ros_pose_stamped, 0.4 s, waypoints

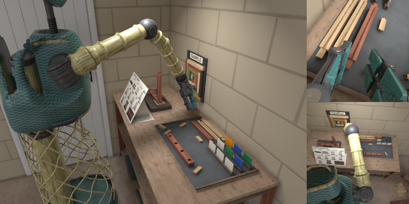R 854 -140 945, 6 -65 -76, -99 -13 3, 34. Base. Camera 125 -1334 1670, 31 84 -44, 94 -35 -2
pose: {position: {x: 0.8538, y: -0.1397, z: 0.9454}, orientation: {x: 0.708, y: -0.615, z: 0.251, w: 0.239}}
gripper: {position: 0.0336}
base: {forward: 0.0000, left: 0.0000, turn_left: 0.000}

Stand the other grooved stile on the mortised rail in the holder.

pose: {position: {x: 0.8592, y: -0.1613, z: 0.8938}, orientation: {x: 0.644, y: -0.664, z: 0.266, w: 0.272}}
